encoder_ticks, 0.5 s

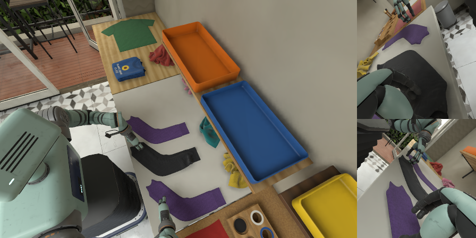R joints 28 89 -42 128 121 -34 -44, 363 -219 832, 6 20 -98, 26 94 21, 40, tips 13 13 104, 17 66 106, 3 65 105. L joints 15 35 -19 141 81 -109 28, 331 131 813, -2 3 -100, -50 86 4, 43, tips 13 -11 105, 18 -65 105, 4 -67 105. Torso joints 194. Base. Camera 403 -276 1696, 21 46 -86, 91 -40 1
2371,3066,1567,3509,3428,1658,1552,40,13,13,104,17,66,106,3,65,105,2215,2441,1831,3652,2974,812,2365,43,13,-11,105,18,-65,105,4,-67,105,194,0,0,2048

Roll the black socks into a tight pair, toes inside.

2371,3066,1567,3509,3428,1658,1552,41,13,13,104,17,66,106,4,66,106,2162,2409,1854,3645,2921,882,2273,26,13,-19,105,18,-57,105,4,-57,105,194,0,0,2048
